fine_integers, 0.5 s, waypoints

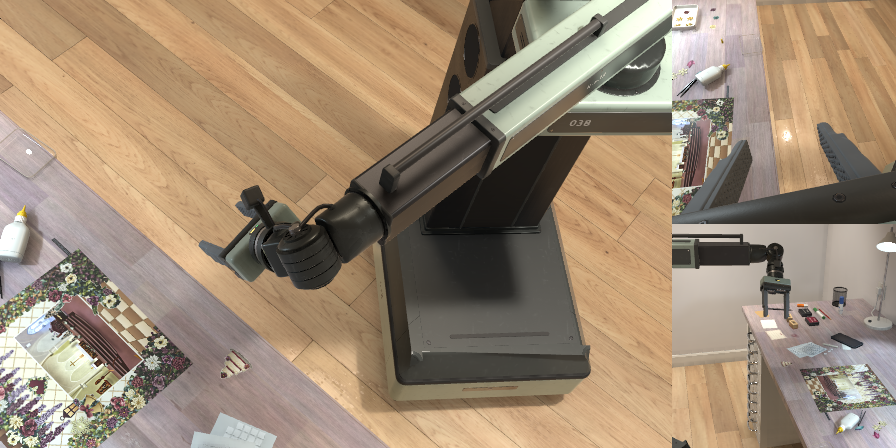R 327 -648 1023, -57 -40 -72, -71 68 19, 71. Camera 999 -657 2205, -49 13 -86, 8 99 10
32669,-64801,102348,10124,-21494,1562,7101

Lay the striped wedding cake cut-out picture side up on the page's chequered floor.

45290,-62365,106917,8344,-20078,4598,7101
